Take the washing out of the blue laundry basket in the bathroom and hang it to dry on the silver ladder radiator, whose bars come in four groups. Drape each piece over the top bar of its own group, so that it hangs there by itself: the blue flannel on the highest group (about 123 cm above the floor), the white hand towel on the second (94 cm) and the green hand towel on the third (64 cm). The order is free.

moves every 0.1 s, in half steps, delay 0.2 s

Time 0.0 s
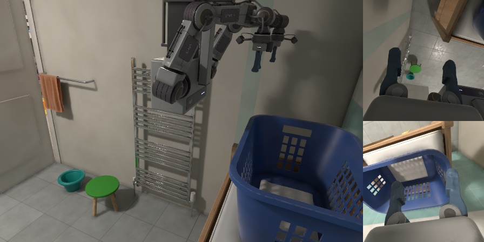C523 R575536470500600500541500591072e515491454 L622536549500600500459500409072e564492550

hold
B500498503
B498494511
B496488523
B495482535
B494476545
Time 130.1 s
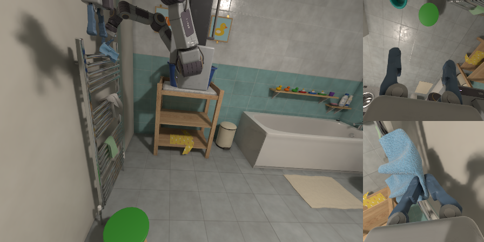C524 R383504525456590498410456497002e462461542 L440495384500600500492500600072e491451411

R494540501500500493500
R494534501502500494500
R496522499
R498510499
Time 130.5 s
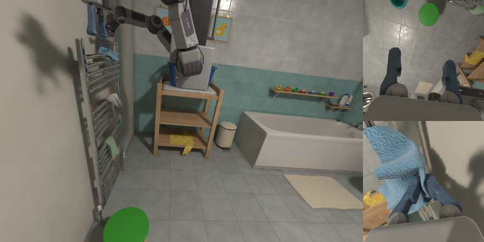C524 R380513525461592498408461497002e458465541 L440495384500600500492500600072e491451411

hold
hold
hold
hold
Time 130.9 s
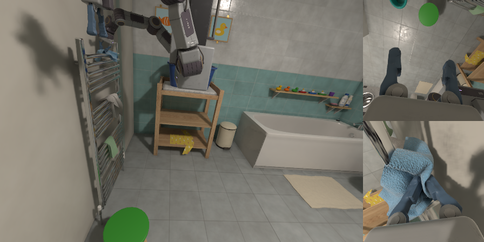C524 R379516524463593499407463496002e457466540 L440495384500600500492500600072e491451411

hold
hold
hold
hold
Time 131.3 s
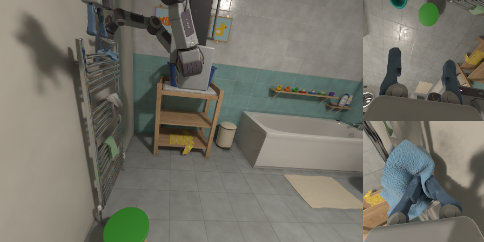C524 R379516524463593499407463496002e457466540 L440495384500600500492500600072e491451411

hold
hold
hold
hold
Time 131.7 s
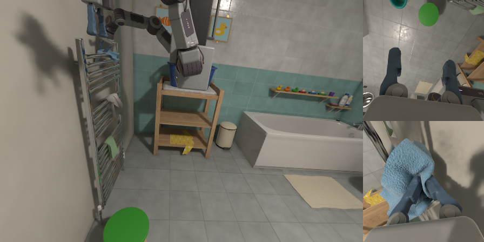C524 R379516524463593499407463496002e457466540 L440495384500600500492500600072e491451411

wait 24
R504496501
R509490501
R512486501
R512486501
hold
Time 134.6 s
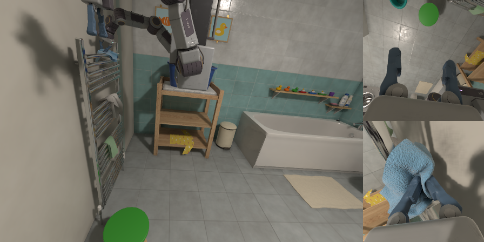C524 R379515524462593499407462496002e458466541 L440495384500600500492500600072e491451411

R504496501
hold
hold
hold
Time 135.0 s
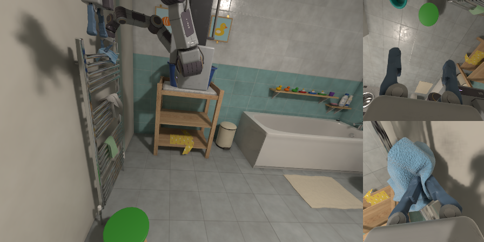C524 R381513525463593499407462496002e459465541 L440495384500600500492500600072e491451411

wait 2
R503498499500500493500
R504496501501500488500
R506496502501500484500
R507494500501500484524
hold
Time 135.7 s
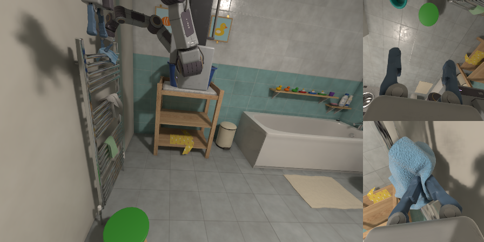C524 R382513525467594499406467496002e459465539 L440495384500600500492500600072e491451411

R504496498499500494500
hold
hold
hold
